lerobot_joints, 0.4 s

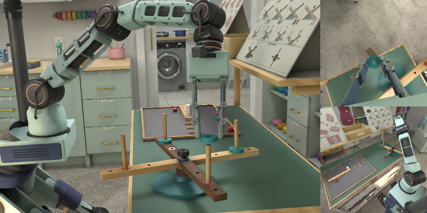R joints 21 47 -36 53 7 73 -124, 508 -478 948, -8 -38 -92, -98 21 0, 38. Torso joints 200. Base. Camera 336 -1324 1204, 7 97 -22, 100 -8 -4
{"j1.pos": 20.5, "j2.pos": 47.4, "j3.pos": -36.5, "j4.pos": 52.8, "j5.pos": 7.2, "j6.pos": 73.4, "j7.pos": -123.6, "grip.pos": 27, "t1.pos": 200.0, "forward.pos": 0.0, "left.pos": 0.0, "turn_left.pos": 0.0}

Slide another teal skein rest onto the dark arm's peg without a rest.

{"j1.pos": 22.3, "j2.pos": 48.3, "j3.pos": -36.0, "j4.pos": 51.4, "j5.pos": 7.5, "j6.pos": 73.3, "j7.pos": -124.6, "grip.pos": 21, "t1.pos": 200.0, "forward.pos": 0.0, "left.pos": -0.1, "turn_left.pos": 0.0}
